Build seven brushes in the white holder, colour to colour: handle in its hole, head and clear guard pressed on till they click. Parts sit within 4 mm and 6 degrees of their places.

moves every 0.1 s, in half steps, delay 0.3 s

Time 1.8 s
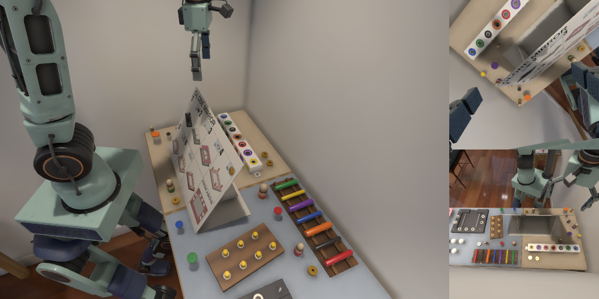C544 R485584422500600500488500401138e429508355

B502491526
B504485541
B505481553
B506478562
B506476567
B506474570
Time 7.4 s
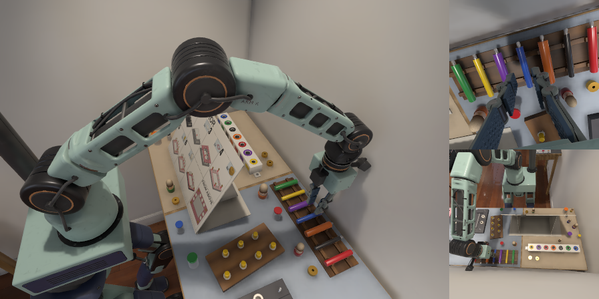C544 R569656346500600500537500407027e493544332

R498540500
R498524500
R500512500
hold
R500502500
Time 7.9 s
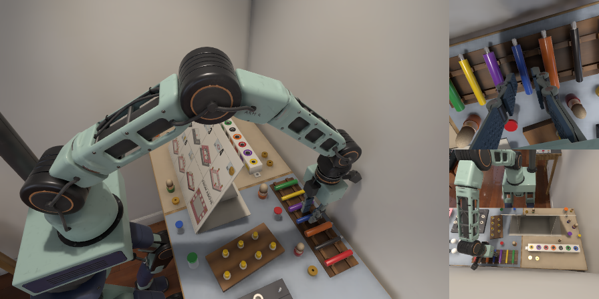C544 R568667345500600500537500407027e496548332

R500500500500500500481
hold
hold
hold
R500500500500500500496
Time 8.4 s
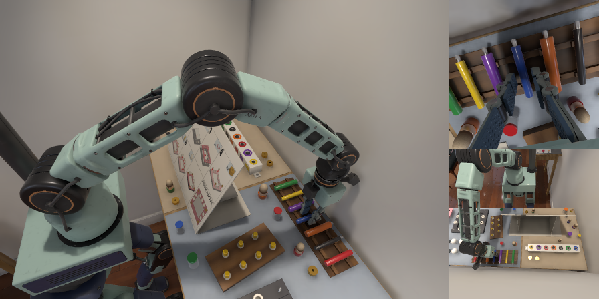C544 R568668345500600500537500407017e496549332

hold
hold
hold
R500502500500500500507
R500500500
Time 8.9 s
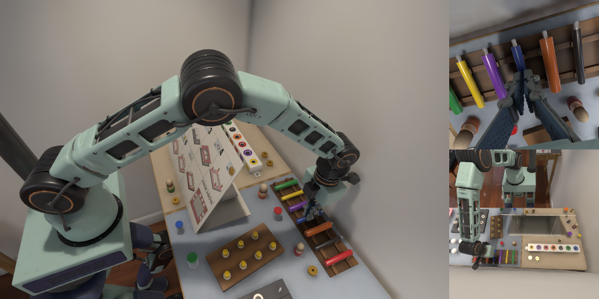C544 R568667345500600500537500407001e496548332

hold
R500500500
hold
R500500500500500500522
hold
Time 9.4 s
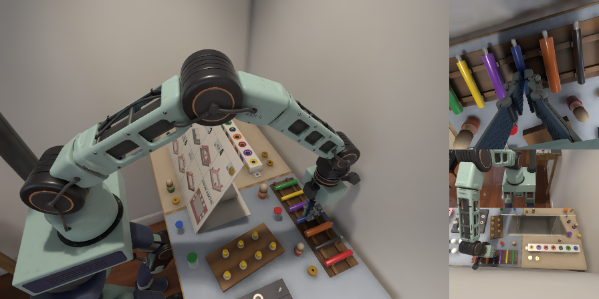C544 R568667345500600500537500407005e496548332

hold
hold
hold
R502502500
R502504501
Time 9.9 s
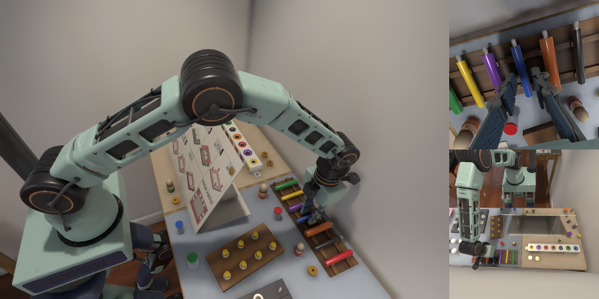C544 R568667345500600500537500407027e496548332

R504508501
R504512501
R502512500
R502508500
hold
hold
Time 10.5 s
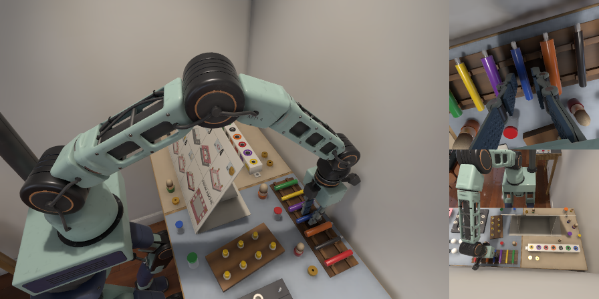C544 R569670346500600500537500407027e497550332

R500500500500500500480
hold
hold
hold
R500500500
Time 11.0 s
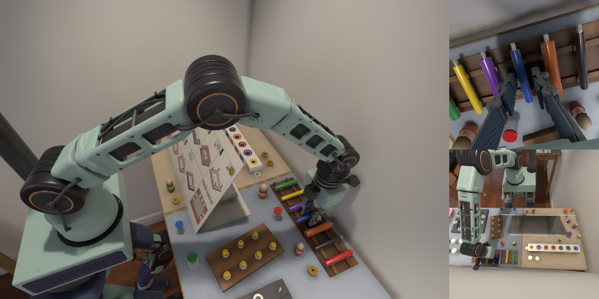C544 R569670345500600500537500407020e498551332

hold
hold
hold
R500490500
R499478502500502500500
R494464510500508500500
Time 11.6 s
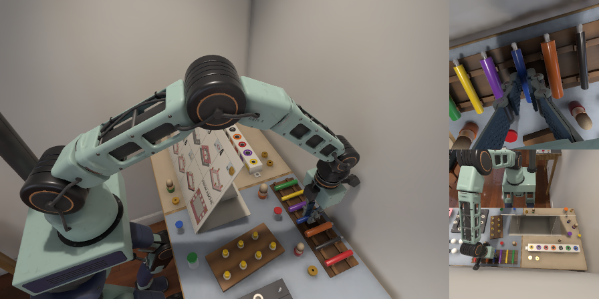C544 R569670346500600500537500407013e498551332

R486458520500514500500
R474462537498528500500
R462472556498544500500
R450484574500558502500
R445492581500564502500
